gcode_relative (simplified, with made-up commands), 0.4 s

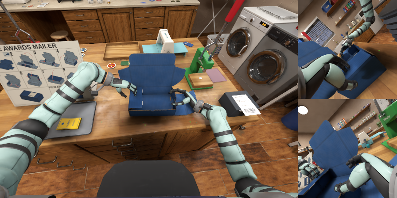R 455 -124 71, 1 99 -14, 100 0 8, 60, tips 13 3 104, 17 76 105, 3 76 105. L 467 94 79, 0 -29 -96, -2 96 -29, 38, tips 13 -14 104, 18 -67 105, 4 -62 104. Base. Head -1 49. Camera 106 1 532, 59 -1 -80, -1 -100 0

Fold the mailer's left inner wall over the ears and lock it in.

T1 G91 G1 X0.2 Y-0.7 Z-0.2 A0.0 B0.0 C0.0 S58.8
T2 G91 G1 X1.3 Y-10.0 Z-19.2 A12.7 B-0.1 C-1.1 S39.1
T2 M100 (index) -0.4 2.5 -0.4
